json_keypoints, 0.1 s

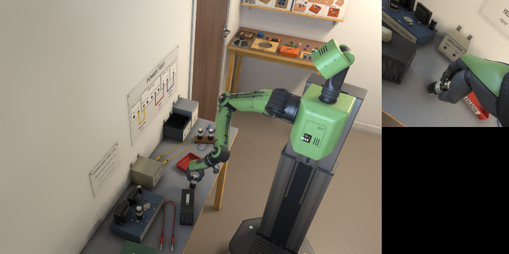R 252 -447 61, 2 -4 -100, 33 -94 5, 22, tips 14 27 125, 24 66 126, 6 64 125, -10 42 59. Base. Camera 1237 104 1300, -67 -40 -63, -54 84 4
{"arm": {"points": [249.1, -442.0, 181.0, 244.8, -427.0, 60.2, 258.6, -467.0, 62.1], "thumb": [14.5, 27.4, 124.8], "index": [23.7, 65.7, 125.6], "middle": [5.9, 63.8, 125.1], "ring": [-10.1, 42.0, 59.1]}, "base": [0.0, 0.0, 0.000]}

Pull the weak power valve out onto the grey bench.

{"arm": {"points": [234.2, -449.4, 171.6, 231.6, -439.9, 51.3, 240.6, -465.9, 52.1], "thumb": [15.5, 34.4, 122.8], "index": [22.9, 60.7, 124.6], "middle": [6.0, 62.9, 124.8], "ring": [-10.1, 41.9, 58.9]}}
